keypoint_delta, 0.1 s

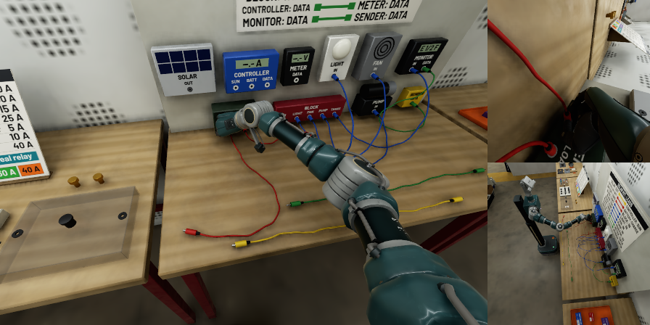R -57 486 664, -1 61 80, -96 21 -17, 3, tips 18 34 107, 18 58 108, 6 45 63, -10 44 56, -22 42 51. Base. Head -12 45. Camera 519, 0 71 71, 100 0 0

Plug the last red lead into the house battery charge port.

R501498504497500499506498501t503519488i504482488m500500500r500500500l500501500 B500500500
